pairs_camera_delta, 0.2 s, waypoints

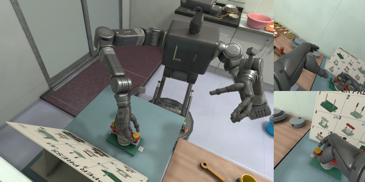R -7 188 703, 44 76 48, -38 64 -67, 20, tips 15 22 124, 15 71 125, 7 44 74, -10 40 66, -21 39 60. L 305 44 576, -90 44 6, -26 -63 73, 96, tips 15 12 123, 21 -106 124, 4 -106 125, -13 -107 122, -28 -104 102. Camera 1515, 6 -71 -71

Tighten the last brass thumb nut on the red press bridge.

R: position x=+0 y=+2 z=+1 rotation rx=+0.0 ry=+0.1 rz=+0.1 grip=+1 thumb thumb_x=+0 thumb_y=+0 thumb_z=+0 index index_x=+0 index_y=+0 index_z=+0 middle middle_x=+0 middle_y=+0 middle_z=+0 ring ring_x=+0 ring_y=+0 ring_z=-1 little little_x=+0 little_y=+0 little_z=+0 | L: position x=+0 y=+0 z=+0 rotation rx=-0.1 ry=+0.0 rz=+0.0
